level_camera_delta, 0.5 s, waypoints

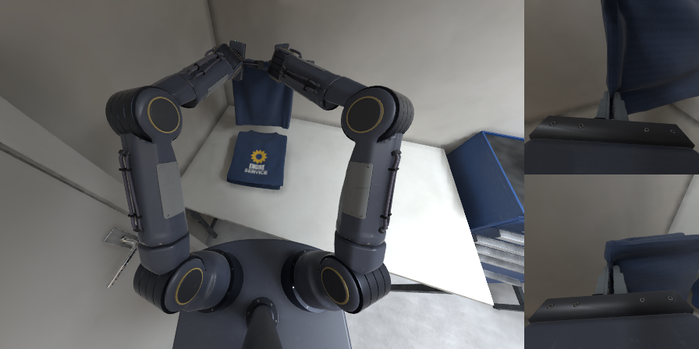R 81 342 734, 11 40 91, 8 91 -41, 6. L -79 341 752, 10 40 91, -18 91 -38, 6. Base. Head 0 57. Camera 1588, 0 84 54, 100 0 0

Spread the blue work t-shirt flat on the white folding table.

R508506544510498494498 L508506545511503503498 B500500500
